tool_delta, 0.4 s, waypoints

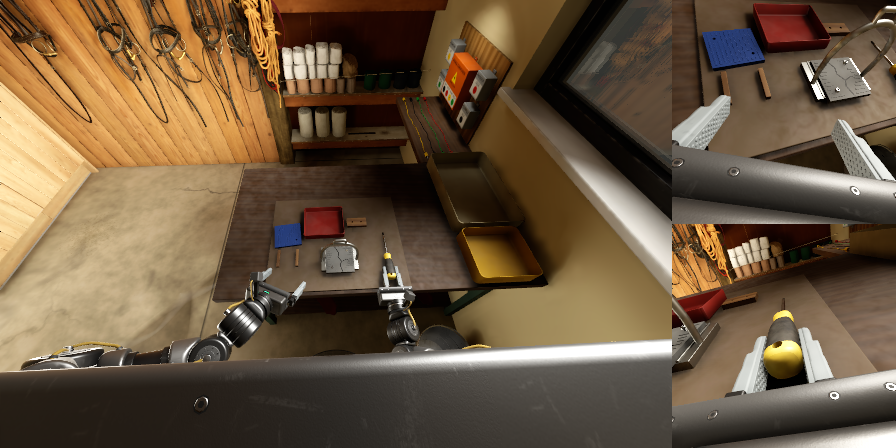R 196 795 343, -4 10 99, 100 0 4, 32. L -158 703 274, 31 57 76, 93 0 -38, 110. Base. Head -2 55. Camera 818, 0 82 57, 100 0 0

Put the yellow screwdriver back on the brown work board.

R500500500500500500524 L500500500500500500500 B500500500
